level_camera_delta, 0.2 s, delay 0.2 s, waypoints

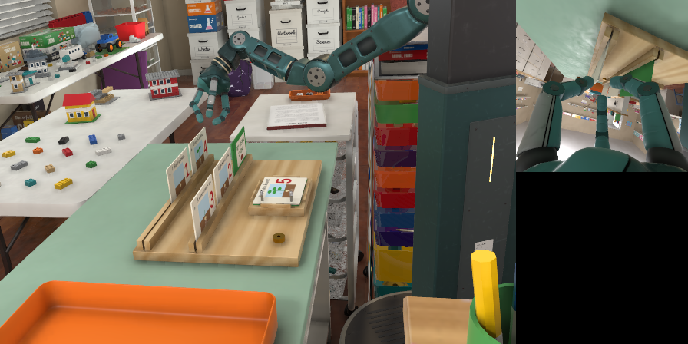R -171 431 1430, -15 67 -73, 94 -13 -31, 30, tips 0 -23 153, 20 11 152, -20 12 152. Base. Camera 1340, -3 39 92, 100 8 0

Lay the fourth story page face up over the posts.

R497511488500500500496t500502499i498499499m502499499 B500500500
